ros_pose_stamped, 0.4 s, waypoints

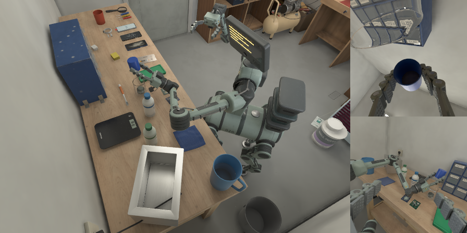R 379 -60 285, 18 97 -18, 98 -19 -5, 116. L 661 224 202, 83 14 53, -20 98 5, 54. Camera 160 951 943, 20 -54 -82, -94 -35 0
right_pose: {position: {x: 0.3790, y: -0.0596, z: 0.2847}, orientation: {x: -0.600, y: -0.477, z: -0.484, w: 0.422}}
right_gripper: {position: 0.1160}
left_pose: {position: {x: 0.6608, y: 0.2237, z: 0.2019}, orientation: {x: -0.026, y: 0.482, z: 0.102, w: 0.870}}
left_gripper: {position: 0.0537}

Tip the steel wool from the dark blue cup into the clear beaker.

left_gripper: {position: 0.0441}
